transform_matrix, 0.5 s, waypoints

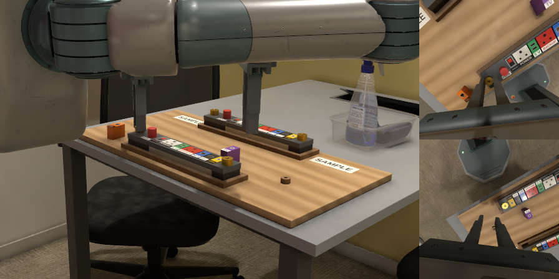R 472 -139 165, 0 0 -100, 52 86 0, 34. L 436 241 77, 0 0 -100, -36 -93 0, 23. Camera -299 -988 497, 59 75 -30, 79 -61 2
right matrix: -0.856 0.517 0.000 0.472 0.517 0.856 -0.001 -0.139 0.000 -0.001 -1.000 0.165; gripper: 0.034
left matrix: 0.934 -0.357 0.001 0.436 -0.357 -0.934 -0.001 0.241 0.001 0.000 -1.000 0.077; gripper: 0.023

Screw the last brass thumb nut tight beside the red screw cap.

right matrix: -0.856 0.517 0.000 0.472 0.517 0.856 -0.001 -0.139 -0.001 -0.001 -1.000 0.164
left matrix: 0.481 -0.877 -0.001 0.437 -0.877 -0.481 -0.002 0.241 0.001 0.002 -1.000 0.077; gripper: 0.034
